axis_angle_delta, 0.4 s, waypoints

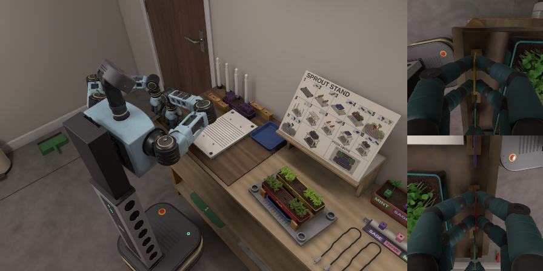R 385 110 70, 0 0 -100, -99 16 0, 0, tips 19 -6 130, 19 6 131, -19 6 130, -19 -6 131. L 412 267 70, 0 0 -100, 98 -18 0, 0, tips 19 5 130, 19 -6 130, -19 -6 130, -19 6 130. Base. Camera -386 -966 1254, 48 53 -70, 67 -73 -10

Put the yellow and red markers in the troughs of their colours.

right position: -0.1 -0.1 1.9; thumb: 0.0 1.8 -1.1; index: 0.0 -2.8 -1.9; middle: 0.0 -2.7 -1.8; ring: 0.0 2.9 -2.0
left position: 0.0 -0.1 2.0; thumb: 0.0 -1.8 -1.0; index: 0.0 2.8 -1.9; middle: 0.0 2.7 -1.9; ring: 0.0 -2.9 -1.9
base: 0.0 0.0 0.0
